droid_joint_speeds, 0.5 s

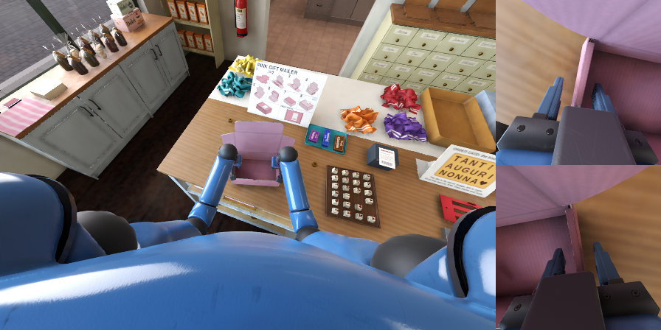R joints -13 6 98 -3 -88 11, 520 -128 51, 27 0 -96, 2 -100 0, 48. L joints -16 6 98 -5 -88 16, 518 112 50, 28 1 -96, 1 -100 0, 49. Torso joints 679. Base. Camera 95 5 827, 48 3 -88, 7 -100 0

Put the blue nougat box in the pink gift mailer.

[0.01, 0.08, -0.07, 0.02, -0.13, -0.01, 0.49, 0.02, 0.08, -0.07, 0.04, -0.13, -0.02, 0.48, 0.000, 0.000, 0.000, 0.000]
